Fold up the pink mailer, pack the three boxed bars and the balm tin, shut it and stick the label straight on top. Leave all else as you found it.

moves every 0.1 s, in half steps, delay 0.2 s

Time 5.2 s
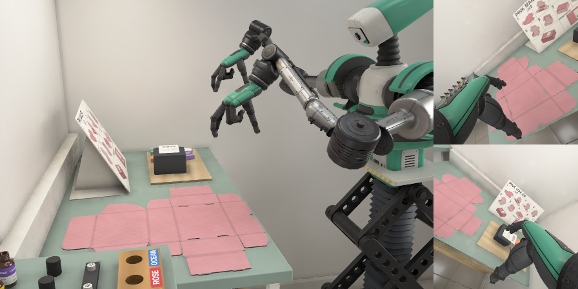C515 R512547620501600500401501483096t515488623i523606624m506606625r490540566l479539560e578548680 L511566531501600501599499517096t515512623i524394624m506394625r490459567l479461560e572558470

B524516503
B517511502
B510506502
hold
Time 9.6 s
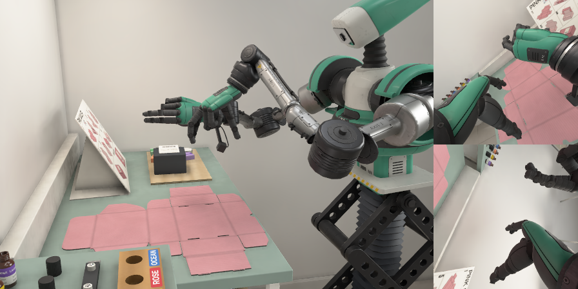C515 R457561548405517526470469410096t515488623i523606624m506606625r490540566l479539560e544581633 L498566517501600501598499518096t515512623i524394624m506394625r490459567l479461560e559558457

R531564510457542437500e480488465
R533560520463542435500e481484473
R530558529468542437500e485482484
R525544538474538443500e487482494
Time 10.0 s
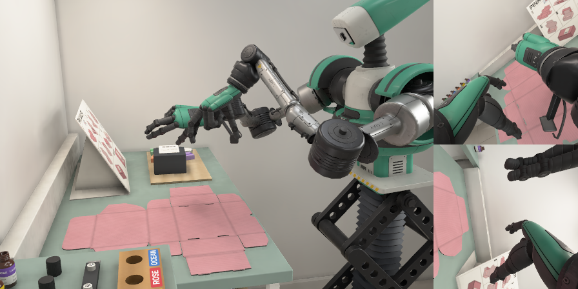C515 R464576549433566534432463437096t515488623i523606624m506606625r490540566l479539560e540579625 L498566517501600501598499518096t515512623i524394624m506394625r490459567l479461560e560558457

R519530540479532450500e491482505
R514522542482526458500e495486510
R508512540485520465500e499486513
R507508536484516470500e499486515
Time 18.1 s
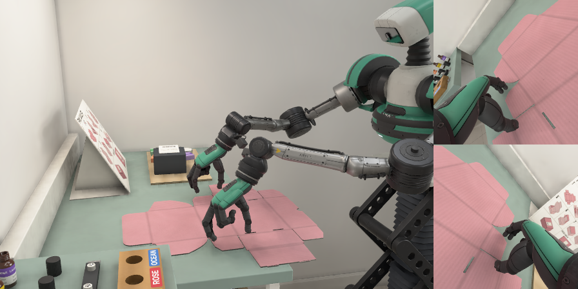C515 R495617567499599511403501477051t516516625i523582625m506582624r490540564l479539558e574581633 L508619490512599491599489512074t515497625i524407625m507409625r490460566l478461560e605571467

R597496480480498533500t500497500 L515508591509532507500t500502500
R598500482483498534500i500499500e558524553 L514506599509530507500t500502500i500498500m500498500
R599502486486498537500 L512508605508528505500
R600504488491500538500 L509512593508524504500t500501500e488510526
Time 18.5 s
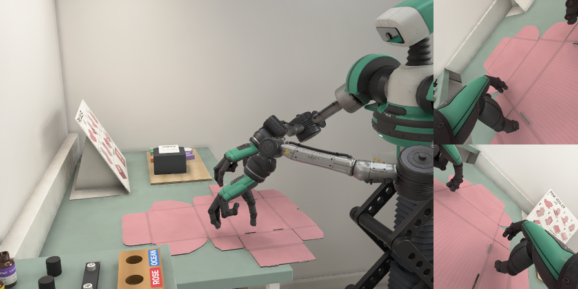C515 R514615563475597497406475478056t515511624i524582625m506583625r490540566l479539560e587589647 L511620505505600495599494487077t515499625i524407625m507407625r490460566l478461560e608575466

R603506489493502537500 L504524556505514502500e494510517
R603504489493504537500 L501528519
R601506490493504537500 L500520500
R595506490493504539500e552526502 L501506497
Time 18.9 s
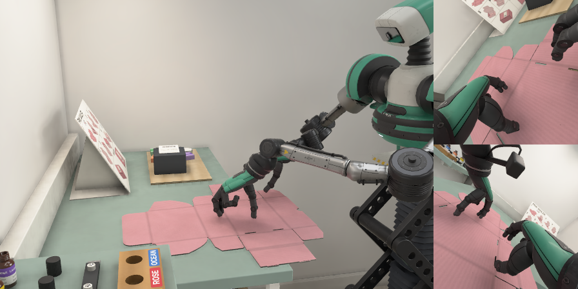C515 R534615561450586490416449481056t515511624i524582625m506582625r490540566l479539560e599594654 L513623524501600499596499471080t515501624i524406625m507406625r490460566l478461560e606577471

R584508490493504539500e543522495 L501504497500500500500m499499500
R571516490493504537500e537522490
R556550490493502537500e532524484
R533574490494500534500
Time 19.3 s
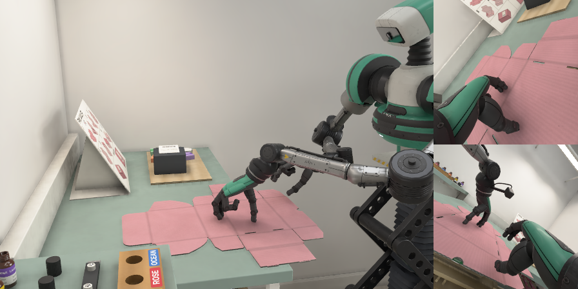C515 R553615559428568487433427487056t515511624i524582625m506582625r490540566l479539560e610600655 L513625524501600500596499470080t515501624i524406625m507406625r490460566l478461560e607578472

R479558484497498520500
R437524481
R446504486
R479500495
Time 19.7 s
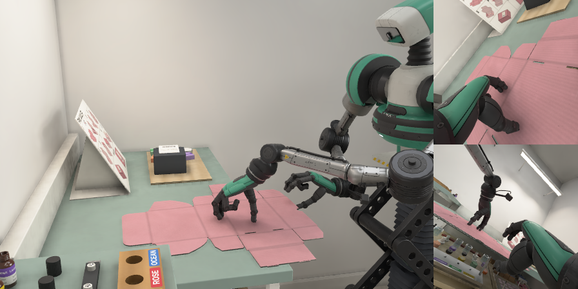C515 R558625557414550485451413491056t515511624i524582625m506582625r490540566l479539560e614604650 L513626524500600500595500470080t515501624i524406625m506405625r490460566l478461560e607579471

R498500501
hold
hold
L499508498
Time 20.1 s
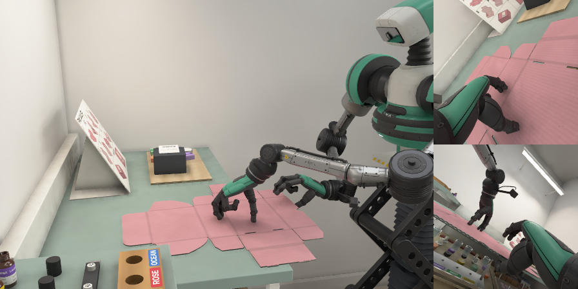C515 R551626555415550485451413491056t515511624i524582625m506582625r490540566l479539560e612604649 L513626524500600500595500470080t515501624i524406625m506406625r490460566l478461560e607579471

L499514498m499499501
L501518497
L501522497
L500526496
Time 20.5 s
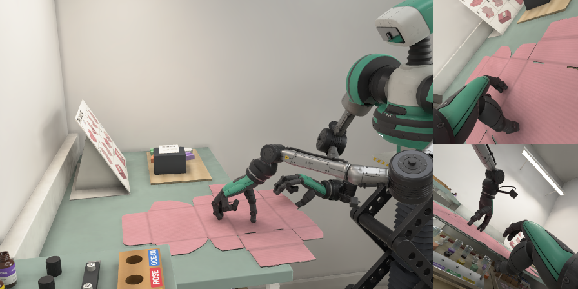C515 R552625555415550485451413491056t515511624i524582625m506582625r490540566l479539560e612604649 L513626524499600500595501470079t515501624i524406625m506407625r490460566l478461560e607579472

L500528496
Lm500497502
L502530495
Lm500496502
Lt500498500m500495502
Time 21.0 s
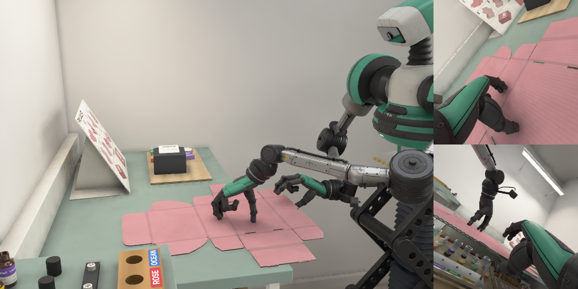C515 R552625555415550485451413491056t515511624i524582625m506582625r490540566l479539560e612604649 L512626524499600500595501470080t515502624i524406625m506408625r490460566l478461560e607579472

hold
Lt500497500m500494502
R496498500
R497484499501498497500 Lm500494502
R498470501500496496500 Lt501497501m500493502
R494458500501492491500
R487452499503488486500e479474529
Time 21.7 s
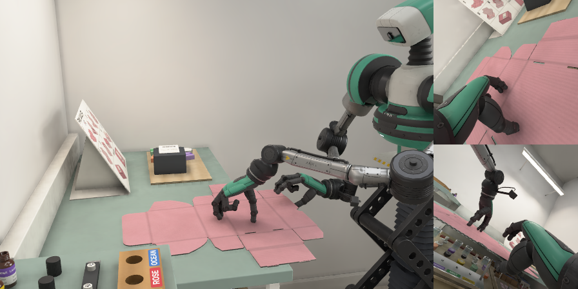C515 R552624555415550484451414490056t515511624i524582625m506582625r490540566l479539560e612604649 L513626524498600500595502470080t515502624i524406625m506407625r490460566l478461560e607579472

R477450496504484483500 Lt501497501m500492502
R470452494505482485500
R463456493505484485500t499506500 Lm500492501
R455462489505484485500t498508500 Lt500497500m500492500
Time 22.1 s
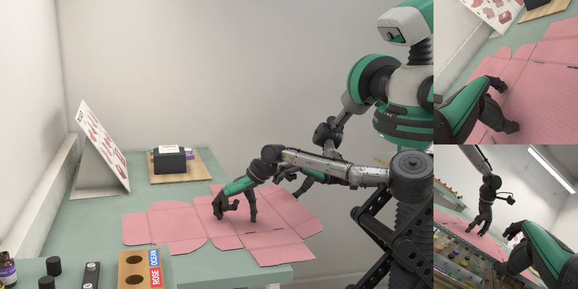C515 R550614555422559478444419483062t516506624i524582625m506582625r490540566l479539560e607598656 L512625524499600500595501470079t515501624i524406625m506407626r490460566l478461560e607579472

R448470487505484485500t498511500 Lm501492500
R444478487504484483500t499512500 L501532497t500498500m501492500
R439488487507482480500t499513500
R437496485509480479500t500513500e455460504
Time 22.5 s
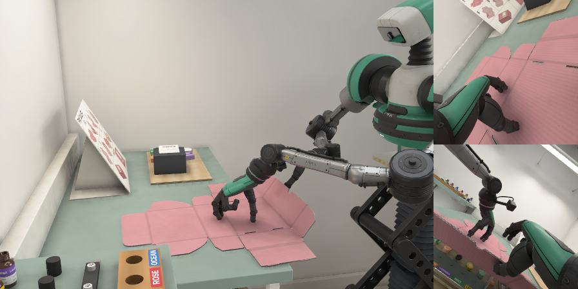C515 R543608553431566473439425474063t515505624i524582625m506582625r490540566l479539560e602593658 L513626524499600500596500470079t515500624i524406625m506406625r490460566l478461560e607579472

R439504487512482481500t500513500 L501530497t500499500
R444512487510482481500t500513499
R451518489510484481500t500512499 Lt499500500m501494501
R456522491511486483500 L501530497
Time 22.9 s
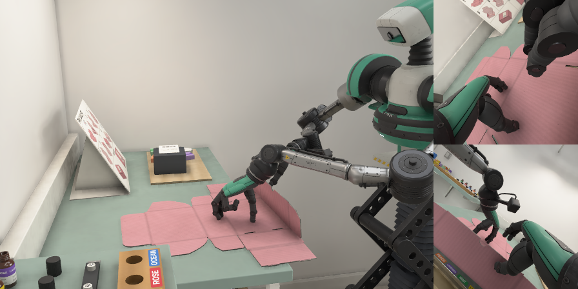C515 R533607550445577469433436461058t514509625i524582625m506582625r490540566l479539560e594586658 L513626524499600500596501471079t516499625i524406625m506405625r490460566l478461560e607579472

R460526491510486486500 Lt499501500
R465526492508488486500t500506500
R472526493508490488500t500504500 Lt498502500m502495501
R477524496507492491500t499502500
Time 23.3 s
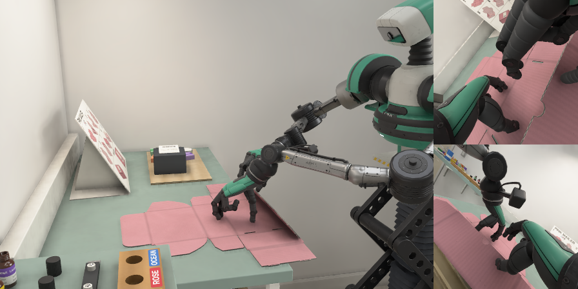C515 R526610547458585469432448449051t515516624i524582625m506582625r490540566l479539560e587581657 L513626524499600500596501471079t516499624i524406625m506404625r490460566l478461560e607579472

R482522498t499502500 L501532497
Rt498501500 Lt498503500m502496501
Lt498504500
Rt498500500 Lm502497501
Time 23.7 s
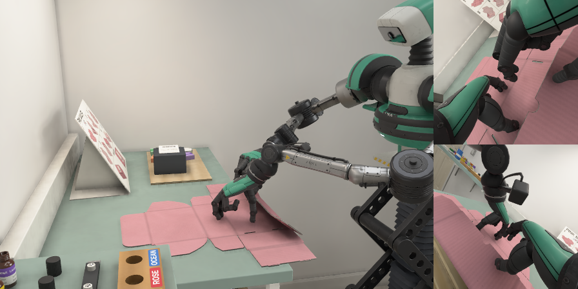C515 R523612546465589471432454443052t516515624i524582625m506582625r490540566l479539560e584578656 L513626524499600500596501471078t516498625i524406625m506404625r490460566l478461560e607579472

Rt498500500 Lt497505499
Rt498499500
Rt497499500 Lt497505499m502497501
Rt497498500 Lt497505499
Rt497498501 Lt497506499m502497501
Rt497497501
hold
Rt497496500 Lm502498502
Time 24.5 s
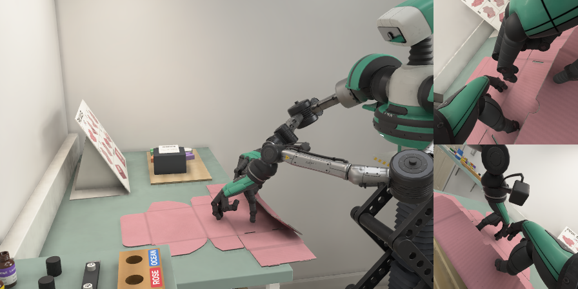C515 R523612546465589471432454443054t516514624i524582625m506582625r490540566l479539560e584578655 L512626524499600500596501471080t515500625i524406625m506405625r490460566l478461560e607579472

L501532497
Rt497496500 L501534497t498502500
R488522502t497495500 Lt498501500m502498502
Lt499500499
Lt500495500i499502500m500502500
Rt496494500 Lt501488502i499506501m500505500r500500497l501500498
Lt501482502i499507501m500508500
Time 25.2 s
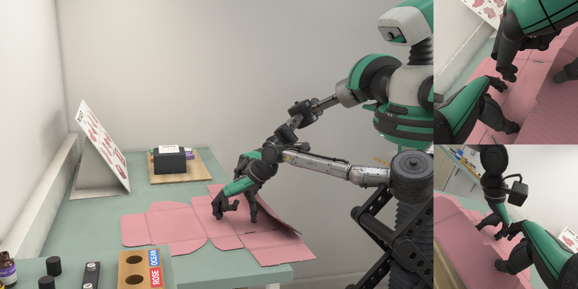C515 R523612546465589471432454443054t515513624i524582625m506582625r490540566l479539560e584578655 L512626524498600500596502471083t514503624i524406625m506405625r490460566l478461560e607579472

Lt501486501i500504500m500507500l501500497
Rt496494500 Lt501489501i500503500m500506500r499500497l501500497
Rt496493500 Lt501488501
Lt501491501i500502501m500504501r500500497l500500498
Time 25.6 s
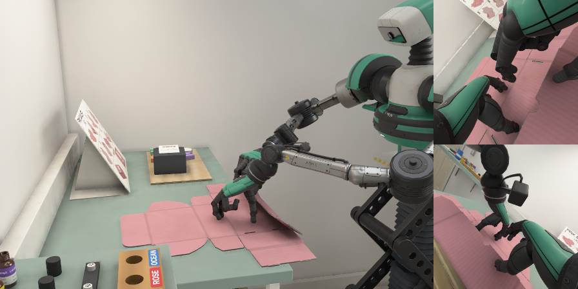C515 R523612546465589471432454443055t515513624i524582625m506582625r490540566l479539560e584578655 L513626524499600500596501471079t514501624i523408625m506406624r491460563l479461557e607579472

Lt501494501m500502501r500500497l500500498
Rt496494500 Lt501496500i500501500r500499498l500499498
Li501500500m500501501l500499500
Rt497496500 Lt501498501r500499501l500499501
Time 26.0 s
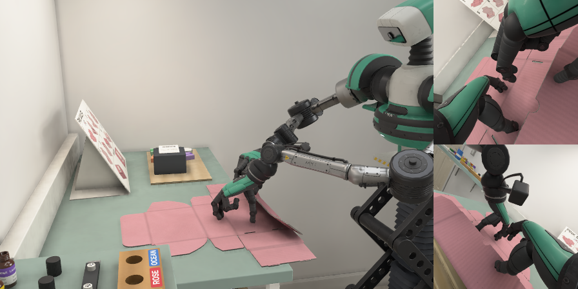C515 R523612546465589471432454443057t515510624i524582625m506582625r490540566l479539560e584578655 L513626524499600500596501470078t514500625i523408626m506406625r490460560l479461554e607579472

Lt501498501i500499500r500500502l500500502
Rt498498500 Lm500500501r500500503l500500502
Rt498500500 Lt501499500l500501502
Lr500500502
Rt499502500 Lr500500502l501500502
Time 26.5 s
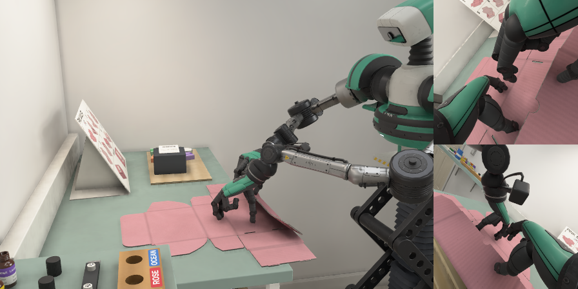C515 R523612546465589471432454443061t514507624i524582625m506582625r490540566l479539560e584578655 L512626524499600500596501470078t514500625i523408626m506407625r490459561l478460555e607579472

Rt499503500
hold
Rt499504500
Rt499505500
Rt500505500
R490516502499502503500t500506500 Lr500501501
R500504504495508508500 Li501498500
